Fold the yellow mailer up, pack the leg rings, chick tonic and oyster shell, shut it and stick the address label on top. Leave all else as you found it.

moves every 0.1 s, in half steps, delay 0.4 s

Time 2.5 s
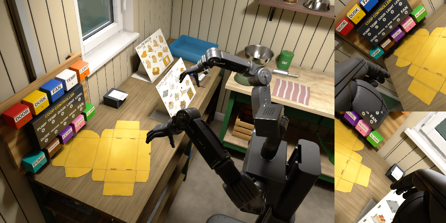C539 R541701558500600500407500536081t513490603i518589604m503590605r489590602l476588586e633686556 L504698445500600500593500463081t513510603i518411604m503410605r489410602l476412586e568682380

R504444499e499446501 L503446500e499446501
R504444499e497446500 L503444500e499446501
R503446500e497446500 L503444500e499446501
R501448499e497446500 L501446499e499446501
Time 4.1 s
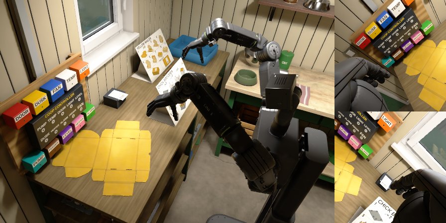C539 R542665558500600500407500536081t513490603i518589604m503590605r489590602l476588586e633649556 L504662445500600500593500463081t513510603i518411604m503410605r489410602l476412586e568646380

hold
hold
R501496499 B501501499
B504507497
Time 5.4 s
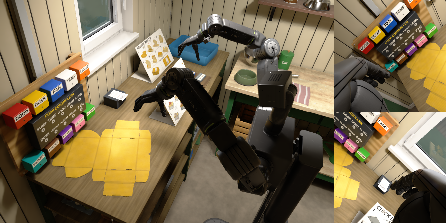C539 R533660553500600500409500541081t513490603i518589604m503590605r489590602l476588586e624644547 L490658443500600500591500458081t513510603i518411604m503410605r489410602l476412586e549640373

B534551473
B530546476
B525539479
B520530484
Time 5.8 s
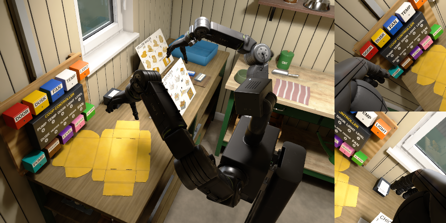C539 R519660546500600500413500549081t513490603i518589604m503590605r489590602l476588586e610644532 L466658440500600500587500451081t513510603i518411604m503410605r489410602l476412586e520640366

B514521489
B507510495
hold
hold
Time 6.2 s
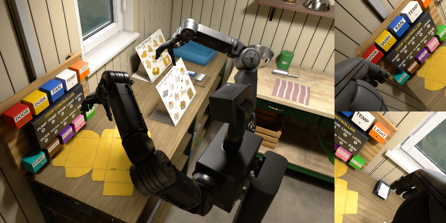C539 R505660540500600500417500555081t513490603i518589604m503590605r489590602l476588586e596644521 L445658438501600500583499445081t513510603i518411604m503410605r489410602l476412586e495640361

hold
hold
hold
hold
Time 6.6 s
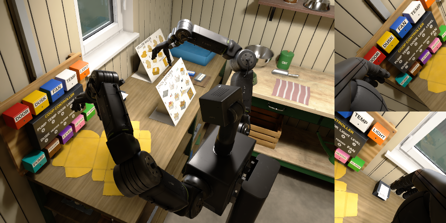C539 R502660539500600500418500557081t513490603i518589604m503590605r489590602l476588586e593644518 L440658439501600500582499443081t513510603i518411604m503410605r489410602l476412586e488640360

hold
hold
hold
hold
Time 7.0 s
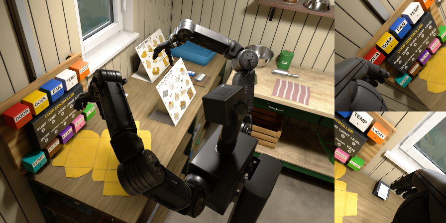C539 R503660540500600500418500557081t513490603i518589604m503590605r489590602l476588586e592644518 L441658439500600500582500443081t513510603i518411604m503410605r489410602l476412586e488640360

hold
hold
hold
Li499500500m500508500r500503501
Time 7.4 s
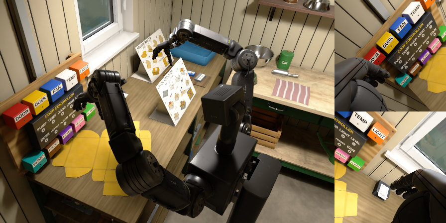C539 R503660540500600500418500557081t513490603i518589604m503590605r489590602l476588586e592644518 L441658439500600500582500443081t513510603i518411604m503410605r489410602l476412586e488640360

Li497500500m500529494r500520500l501510505
Li496500500m501547476r501549484l504536503
Li496500500m502542464r502551462l506553484
Lm502523467r502533457l505543462
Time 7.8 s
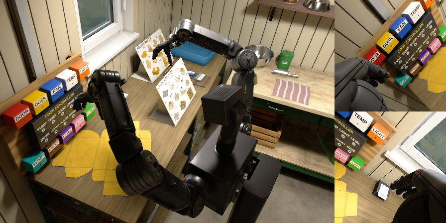C539 R503660540500600500418500557081t513490603i518589604m503590605r489590602l476588586e592644518 L441658439500600500582500443081t513510603i518411604m503410605r489410602l476412586e488640360

Lr501510472l502519463
Lm500502493l500502478
Lm500501495l500500495
Lr500500496l500500497
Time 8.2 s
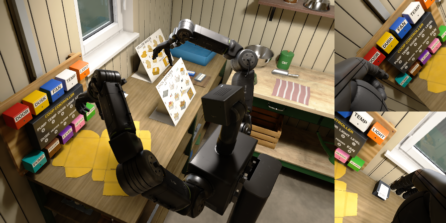C539 R503660540500600500418500557081t513490603i518589604m503590605r489590602l476588586e592644518 L441658439500600500582500443064t513510603i514411604m504456584r490457587l480448589e488640360

L499500490501498499500r500499497
L489504477506496497500r500499497
L475512457509492494500e499514467
L461522435514488492500e500520449
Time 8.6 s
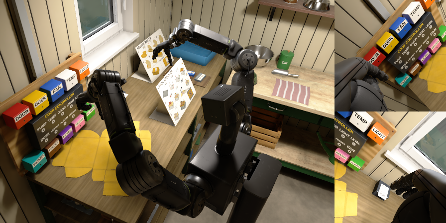C539 R503660540500600500418500557081t513490603i518589604m503590605r489590602l476588586e592644518 L441658439500600500582500443060t513511603i513412604m505464565r491467560l482468552e488640360

L451534413521486487500e502530434
L444550398527482482500e501546418
L443572388533482476500e498562407
L444596386538482471500e495580401
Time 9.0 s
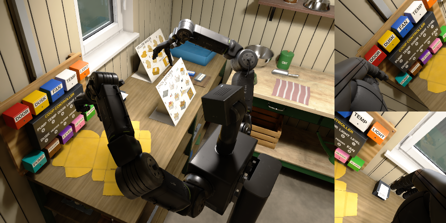C539 R503660540500600500418500557081t513490603i518589604m503590605r489590602l476588586e592644518 L439658436502600502583500445060t513511603i513412604m505464562r491466556l482468550e487641358

L451622396546482466500e492598398
L465648416551486461500e488618402
L483670446555490454500e484638412
L496672473556490451500e475660429
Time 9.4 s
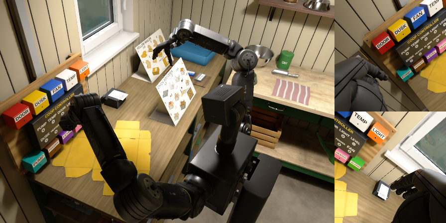C539 R503660540500600500418500557081t513490603i518589604m503590605r489590602l476588586e592644518 L430666421510598517588499453060t513511603i513412604m505464562r491466556l482468550e488648344

L501656493544488451500e465676453
L500648520529498463500e451684484
L508668562514528492500e439682518
L527694611505562525500e430666552
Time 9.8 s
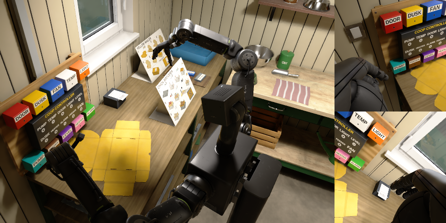C539 R503660539500600500418500557081t513490603i518589604m503590605r489590602l476588586e592644518 L423689407528584546591492459060t513511603i513412604m505464562r491466556l482468550e486667327

L558706653505588551500e429648579
L589692685507602567500e426630607
L606672693504596564500e428604624
L592652682486568548500e433574634
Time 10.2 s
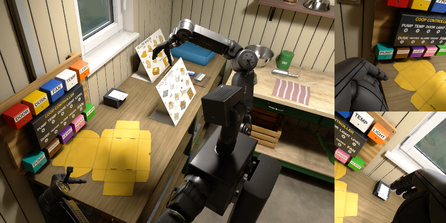C539 R503660539500600500418500557081t513490603i518589604m503590605r489590602l476588586e592644518 L423715409545564562588481456060t513511603i513412604m505464562r491466556l482468550e479697322

L565630660469532534500e435542642
L536608639456506529500e442516644
L517582623457494534500e451494638
L503560609462490541500e459478630
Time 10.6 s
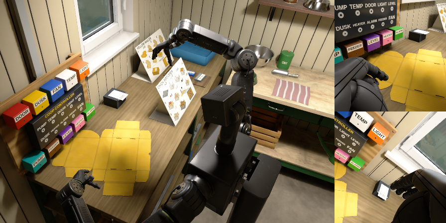C539 R503660540500600500418500557081t513490603i518589604m503590605r489590602l476588586e592644518 L435749436550578538555506417060t513511603i513412604m505464562r491466556l482468550e467721338

L495538595471488545500e469470617
L488520579480488545500e478464600
L485506565487490544500e485462585
L485498551493494538500e491468568
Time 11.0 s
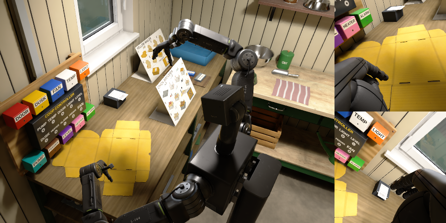C539 R503660540500600500418500557081t513490603i518589604m503590605r489590602l476588586e592644518 L444770461539591514542497409060t513511603i513412604m505464562r491466556l482468550e457726362

L487496535496496530500e495476549
L490496521498496518500e498486533
L496496510
hold
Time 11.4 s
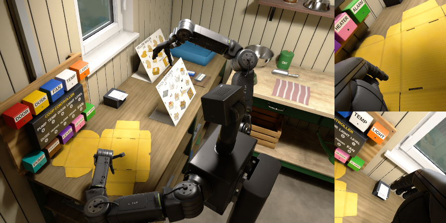C539 R503660540500600500418500557081t513490603i518589604m503590605r489590602l476588586e592644518 L442776476514599502548495412060t513511603i513412604m505464562r491466556l482468550e452721380

hold
hold
hold
hold
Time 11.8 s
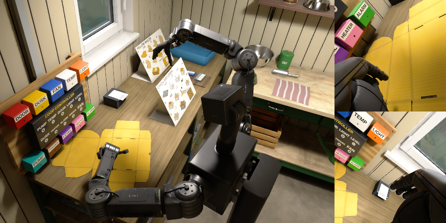C539 R503660540500600500418500557081t513490603i518589604m503590605r489590602l476588586e592644518 L439775481501600500550499413060t513511603i513412604m505464562r491466556l482468550e452717386

L501498496
hold
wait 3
Ri499500500m500496500r500499500
Ri498500500m500476497r500485501l500495502
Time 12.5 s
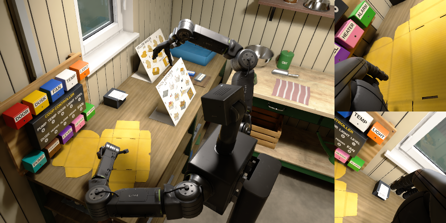C539 R503660540500600500418500557081t513490603i518589604m503590605r489590602l476588586e592644518 L439775481500600500550500413060t513511603i513412604m505464562r491466556l482468550e452717386

Ri496500500m501455480r501459492l503472506
Ri496500500m502455466r502447467l506450491
Rm501472462r502462457l506452467
Rr501484466l501473462
Rl501494475
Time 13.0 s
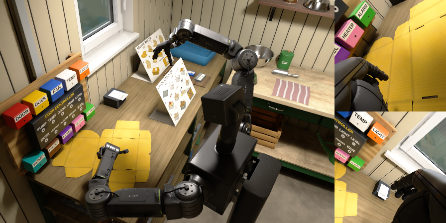C539 R503660540500600500418500557080t513490603i516589604m503575604r490581603l477584588e592644518 L439775481501600500550500414060t513511603i513412604m505464562r491466556l482468550e452717386

Rm500500497r500499494l501501490
Rr500500496l501500496
R497500494497500503500r500500498l501500498
R487504484489502508500r500500499l500500499
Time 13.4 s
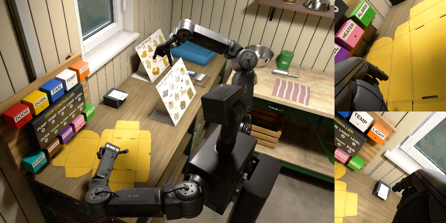C539 R503660540500600500418500557060t513489603i513588604m505537564r491534561l481532557e592644518 L439775481501600500550500413060t513511603i513412604m505464562r491466556l482468550e452717386

R469508471473502515500r500501499
R451512456455506525500
R433512440435510533500
R421504426413514540500
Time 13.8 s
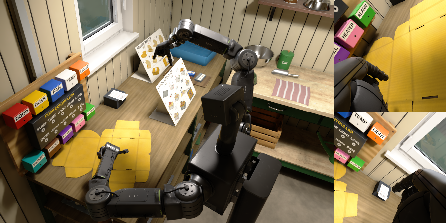C539 R503660540499600499418500557060t513489603i513588604m505537563r491533557l482532551e592644518 L439775481501600500550500413060t513511603i513412604m505464562r491466556l482468550e452717386

R416488417389520544500
R417468419364528544500e470564555
R423442433338534538500e471576559
R434420464313538530500e474588562
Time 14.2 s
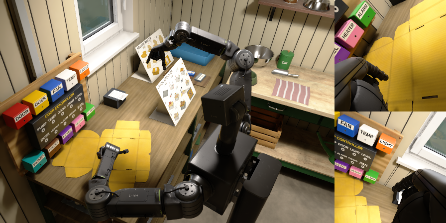C539 R493662531485595473420504559060t513489603i513588604m505537563r491534556l482532551e590646521 L439775481501600500550500414060t513511603i513412604m505464562r491466556l482468550e452717386

R446402508291538521500e477596562
R454398534278528511500e474602556
R459408535279510504500e461608549
R459432535285494501500e449608539
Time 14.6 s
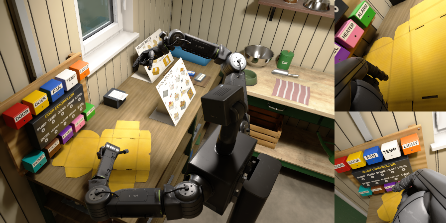C539 R478655516457543420425533558060t513489603i513588604m505537563r491534556l482532551e586655529 L439775481500600500550500414060t513511603i513412604m505464562r491466556l482468550e452717386

R460466551288488493500e445614532
R464494580292492486500
R474514604302500479500
R488540613318508469500e455600508
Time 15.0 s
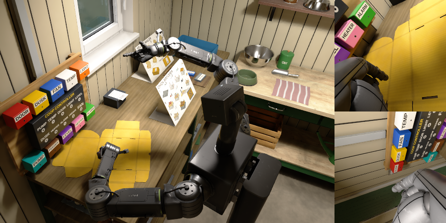C539 R469635521446440441427569497060t513489603i513588604m505537563r491534556l482532551e581670538 L440775481500600500550500414060t513511603i513412604m505464562r491466556l482468550e452717386

R501574600332506458500e465594504
R512612572345498445500e467592501
R527638538358488438500e476590496
R525686506363480427500e482590493
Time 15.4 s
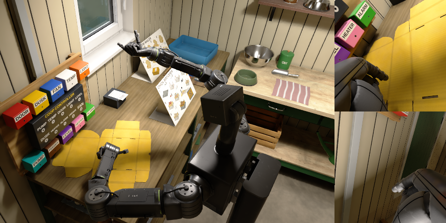C539 R463632537441425530432526432060t513489603i513588604m505537563r491534556l482532551e573688543 L439775481501600500550500414060t513511603i513412604m505464562r491466556l482468550e452717386

R489776486365480408500e483586489
R458852474373486397500e480576486
R452882471390498395500e482562484
R480858469409508402500e486548486
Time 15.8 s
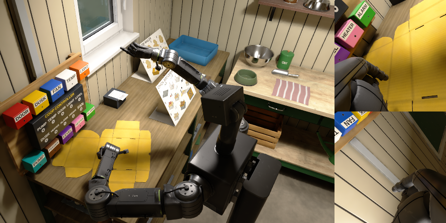C539 R464653551427495568434481428060t513489603i513588604m505537563r491534556l482532551e569703543 L439775481501600500550500413060t513511603i513412604m505464562r491466556l482468550e452717386

R516814468426516413500e489538489
R543762469438520426500e490534490
R553710474452520437500e493528490
R551662478464518449500e490524490
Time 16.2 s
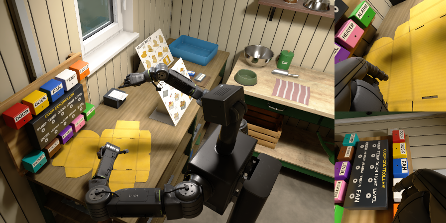C539 R459712547445575537424473441060t513489603i513588604m505537563r491534556l482532551e566716541 L439775481500600500550500414060t513511603i513412604m505464562r491466556l482468550e452717386

R541616485473514462500e492516491
R528572489485510476500
R516534493492506489500
hold
